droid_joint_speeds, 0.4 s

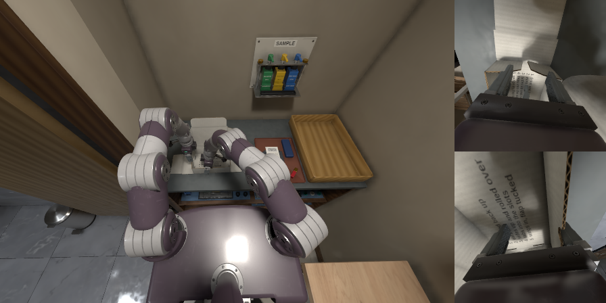R joints -32 65 26 56 22 28 -75, 462 114 867, 0 21 -98, -100 3 1, 88. L joints 2 49 29 72 0 29 -93, 510 204 932, 1 0 -100, 100 -3 1, 68. Torso joints 844. Base. Camera 10 -2 1707, 55 -1 -83, -2 -100 0

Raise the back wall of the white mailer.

[0.00, 0.00, 0.00, 0.00, 0.00, 0.00, 0.00, 0.06, 0.00, -0.01, 0.04, 0.04, -0.02, -0.07, 0.02, 0.31, 0.000, 0.000, 0.000, 0.000]
